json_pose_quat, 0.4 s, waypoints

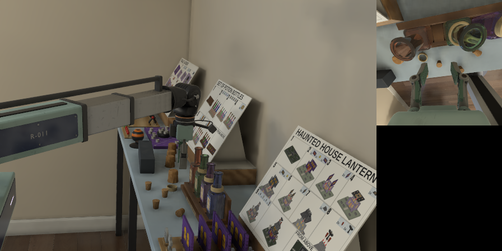R 641 458 926, -1 0 -100, -12 -99 0, 53. Base. Camera 315 -989 1429, 22 94 -25, 98 -21 5
{"arm": {"position": [0.641, 0.458, 0.926], "rotation": [0.000, -0.998, 0.062, 0.005], "gripper": 0.053}, "base": [0.000, 0.000, 0.000]}

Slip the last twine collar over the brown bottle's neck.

{"arm": {"position": [0.626, 0.527, 0.849], "rotation": [0.000, -0.991, 0.132, 0.000]}}
